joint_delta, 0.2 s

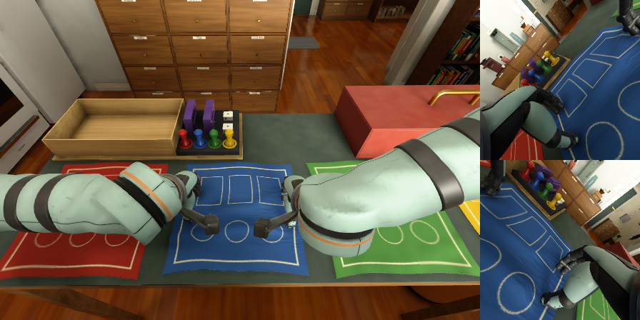R joints 131 56 -112 135 -151 84 -84, 482 -94 13, 2 0 -100, 100 -4 2, 45, tips 13 9 104, 18 66 105, 3 66 105. L joints 83 55 -59 134 85 -121 128, 493 97 13, 2 0 -100, -100 4 -2, 45, tips 13 -10 104, 18 -68 105, 3 -68 105. Torso joints 94. Base. Head 0 28. Camera 266 0 402, 67 0 -75, 0 -100 0

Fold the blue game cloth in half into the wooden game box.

R496500501494506495496495t500501500i500499500m501500500 L496497497500494500501506t500505500i500499500m500499500 B500500500
